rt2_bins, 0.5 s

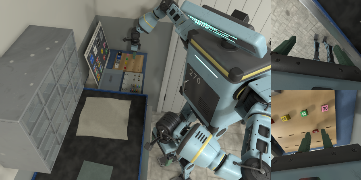R 132 -693 33, 0 0 -100, -50 -86 0, 31. L 415 208 251, 0 0 -100, 0 -100 0, 110. Base. Camera 727 544 1098, -31 -61 -73, -91 41 5

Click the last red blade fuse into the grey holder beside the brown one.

0 128 128 117 128 128 128 184 128 128 128 128 128 128 0 128 128 128
